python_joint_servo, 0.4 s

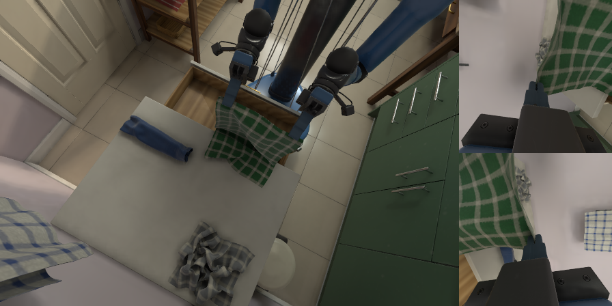R joints -10 -3 139 -5 -66 -86, 553 -152 1011, 93 8 -35, 34 3 94, 2. L joints -28 3 133 -21 -69 -75, 556 49 1012, 93 -12 -35, -35 4 -94, 2. Torso joints 587. Base. Camera 844 -55 1521, -30 -6 -95, -43 90 8
right.servo_j([-0.168, -0.047, 2.419, -0.083, -1.155, -1.508])
right.gripper.move(0.002)
left.servo_j([-0.482, 0.048, 2.319, -0.359, -1.203, -1.304])
left.gripper.move(0.002)
torso.move(0.587)
base.move(0.000, 0.000, 0.000)

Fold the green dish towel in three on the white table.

right.servo_j([-0.158, 0.001, 2.304, -0.084, -1.124, -1.505])
left.servo_j([-0.444, 0.086, 2.208, -0.329, -1.154, -1.300])
left.gripper.move(0.000)
